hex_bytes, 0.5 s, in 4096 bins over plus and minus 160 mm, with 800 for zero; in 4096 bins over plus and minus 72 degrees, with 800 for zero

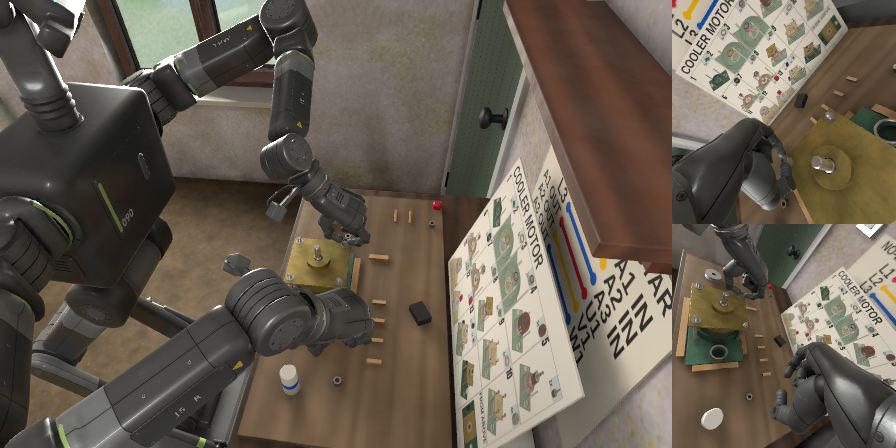R -19 580 339, -1 100 0, 75 1 66, 9, tips 18 30 106, 18 64 108, 6 43 74, -10 40 66, -21 39 60. L 1 639 591, 4 99 12, -95 0 32, 3, tips 18 -34 106, 18 -58 108, 7 -45 63, -10 -42 57, -22 -41 51. Base. Camera 744, -2 70 71, 100 3 0

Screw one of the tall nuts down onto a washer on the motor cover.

7FE802801800800800E8880080080080080080080080080080080080080080080081E7F17FB88D802CBAFFF800800800800800800800800800800800800800800800800800800
